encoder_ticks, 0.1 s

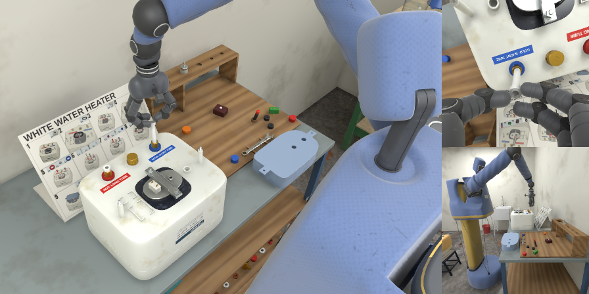R joints 120 18 -114 107 -69 23 104, 711 6 288, 1 -1 -100, 29 96 -1, 7, tips 0 -17 159, 15 16 160, -15 8 159. Torso joints 705. Base. Camera -84 528 1113, 50 -52 -70, -67 -74 7
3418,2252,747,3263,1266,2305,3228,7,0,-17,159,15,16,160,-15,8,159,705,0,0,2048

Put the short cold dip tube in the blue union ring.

3418,2252,748,3264,1266,2304,3229,0,0,-15,158,15,12,158,-15,7,159,705,0,0,2048
